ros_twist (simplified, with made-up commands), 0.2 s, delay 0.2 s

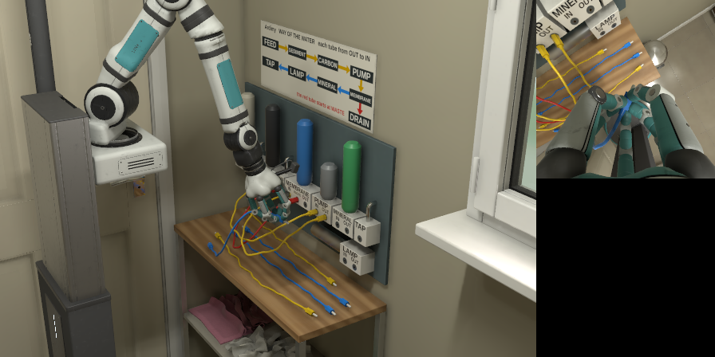R 405 -272 1089, 35 -15 -92, -93 -10 -34, 9, tips 0 -10 140, 18 -6 145, 6 10 142, -9 13 144, -13 -7 143. Base. Camera -578 -1834 1956, 48 79 -38, 85 -52 -1

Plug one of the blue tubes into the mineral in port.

twist: {linear: {x: -0.003, y: -0.016, z: 0.247}, angular: {x: -0.43, y: -0.45, z: 0.80}}
gripper: {position: 0.016}
thumb: {thumb_x: 0.000, thumb_y: 0.000, thumb_z: 0.000}
index: {index_x: 0.000, index_y: 0.000, index_z: 0.000}
middle: {middle_x: 0.000, middle_y: 0.000, middle_z: 0.000}
ring: {ring_x: 0.000, ring_y: 0.000, ring_z: 0.000}
little: {little_x: 0.000, little_y: 0.000, little_z: 0.000}
cmd_vel: {linear: {x: 0.000, y: 0.000}, angular: {z: 0.00}}
